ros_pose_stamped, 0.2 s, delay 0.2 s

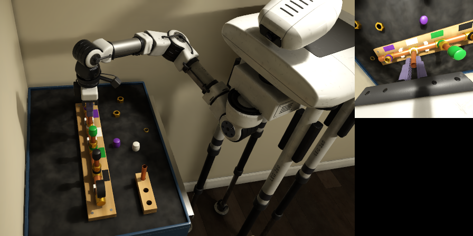R 657 -278 125, 0 0 -100, 34 94 0, 13. Base. Camera 975 502 923, -49 -54 -69, -82 55 15
pose: {position: {x: 0.6569, y: -0.2784, z: 0.1254}, orientation: {x: -0.173, y: -0.985, z: -0.001, w: 0.002}}
gripper: {position: 0.0134}
base: {forward: 0.0000, left: 0.0000, turn_left: 0.000}

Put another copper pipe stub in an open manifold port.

pose: {position: {x: 0.6578, y: -0.2786, z: 0.1227}, orientation: {x: -0.174, y: -0.985, z: -0.002, w: 0.001}}
gripper: {position: 0.0434}
